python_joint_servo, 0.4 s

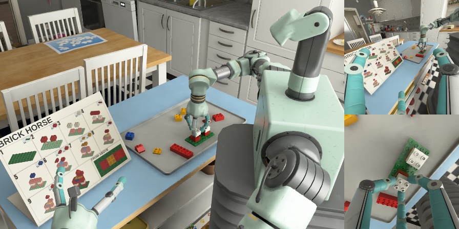R joints 10 77 -24 130 -142 107 45, 306 -398 881, 0 0 -100, -82 57 0, 31, tips 0 -22 145, 22 11 146, -21 11 146. L joints 33 39 2 93 -96 109 -155, 487 232 1116, 11 -98 -14, -91 -16 38, 142, tips 0 82 147, 71 -41 147, -71 -41 147. Torso joints 398. Base. Camera 203 729 1676, 15 -83 -54, -98 -19 1
right.servo_j([0.181, 1.350, -0.418, 2.267, -2.478, 1.860, 0.778])
right.gripper.move(0.031)
right.move_thumb(0.000, -0.022, 0.145)
right.move_index(0.022, 0.011, 0.146)
right.move_middle(-0.021, 0.011, 0.146)
left.servo_j([0.579, 0.677, 0.042, 1.625, -1.682, 1.898, -2.698])
left.gripper.move(0.142)
left.move_thumb(0.000, 0.082, 0.147)
left.move_index(0.071, -0.041, 0.147)
left.move_middle(-0.071, -0.041, 0.147)
torso.move(0.398)
base.move(0.000, 0.000, 0.000)

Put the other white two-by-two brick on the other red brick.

right.servo_j([0.179, 1.344, -0.420, 2.263, -2.480, 1.858, 0.780])
right.gripper.move(0.016)
right.move_thumb(0.000, -0.015, 0.142)
right.move_index(0.008, 0.005, 0.140)
right.move_middle(-0.007, 0.006, 0.140)
left.servo_j([0.579, 0.677, 0.043, 1.626, -1.682, 1.898, -2.698])
